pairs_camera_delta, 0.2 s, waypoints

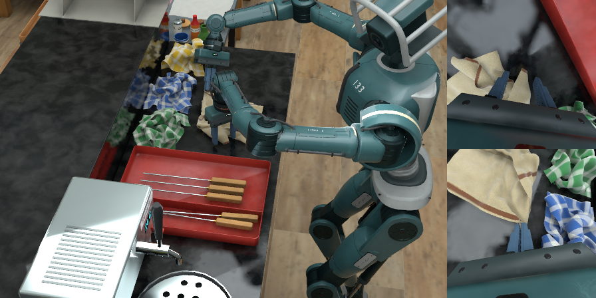R -50 -208 2218, -11 99 8, -91 -7 -41, 2. L 1 -36 2035, -2 74 67, -88 31 -36, 51. Base. Camera 1359, 1 -74 -67

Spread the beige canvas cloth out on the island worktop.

R: position x=+0 y=+0 z=+0 grip=+1 | L: position x=+0 y=+6 z=+5
